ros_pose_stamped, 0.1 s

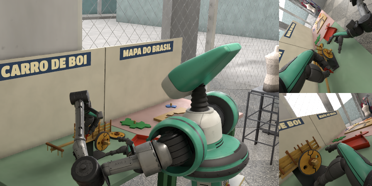R 499 -121 93, 97 -2 -25, 6 -95 30, 96, tips 15 -13 123, 23 105 125, 6 106 125, -10 41 66, -22 39 60. L 519 59 224, 34 -5 -94, 9 100 -2, 2, tips 14 -38 124, 23 -52 125, 6 -57 125, -10 -43 56, -22 -42 51. Camera -372 1251 817, 46 -85 -27, -87 -49 4
right_pose: {position: {x: 0.4991, y: -0.1212, z: 0.0929}, orientation: {x: 0.784, y: 0.115, z: 0.602, w: 0.101}}
right_gripper: {position: 0.0960}
right_thumb: {thumb_x: 0.0151, thumb_y: -0.0125, thumb_z: 0.1229}
right_index: {index_x: 0.0235, index_y: 0.1046, index_z: 0.1247}
right_middle: {middle_x: 0.0060, middle_y: 0.1062, middle_z: 0.1254}
right_ring: {ring_x: -0.0097, ring_y: 0.0405, ring_z: 0.0657}
right_little: {little_x: -0.0215, little_y: 0.0390, little_z: 0.0599}
left_pose: {position: {x: 0.5191, y: 0.0586, z: 0.2243}, orientation: {x: 0.044, y: 0.984, z: -0.020, w: 0.173}}
left_gripper: {position: 0.0017}
left_thumb: {thumb_x: 0.0141, thumb_y: -0.0379, thumb_z: 0.1239}
left_index: {index_x: 0.0231, index_y: -0.0518, index_z: 0.1250}
left_middle: {middle_x: 0.0055, middle_y: -0.0572, middle_z: 0.1251}
left_ring: {ring_x: -0.0097, ring_y: -0.0433, ring_z: 0.0556}
left_little: {little_x: -0.0219, little_y: -0.0418, little_z: 0.0505}

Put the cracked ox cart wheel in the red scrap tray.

right_pose: {position: {x: 0.5062, y: -0.1157, z: 0.0999}, orientation: {x: 0.748, y: 0.060, z: 0.652, w: 0.110}}
right_index: {index_x: 0.0230, index_y: 0.1071, index_z: 0.1238}
right_middle: {middle_x: 0.0060, middle_y: 0.1064, middle_z: 0.1252}
right_ring: {ring_x: -0.0097, ring_y: 0.0406, ring_z: 0.0655}
right_little: {little_x: -0.0210, little_y: 0.0398, little_z: 0.0594}
left_pose: {position: {x: 0.5191, y: 0.0587, z: 0.2245}, orientation: {x: 0.044, y: 0.984, z: -0.021, w: 0.173}}
left_gripper: {position: 0.0000}
left_thumb: {thumb_x: 0.0118, thumb_y: -0.0500, thumb_z: 0.1193}
left_index: {index_x: 0.0227, index_y: -0.0514, index_z: 0.1248}
left_middle: {middle_x: 0.0054, middle_y: -0.0464, middle_z: 0.1196}
left_ring: {ring_x: -0.0098, ring_y: -0.0435, ring_z: 0.0555}
left_little: {little_x: -0.0215, little_y: -0.0418, little_z: 0.0505}
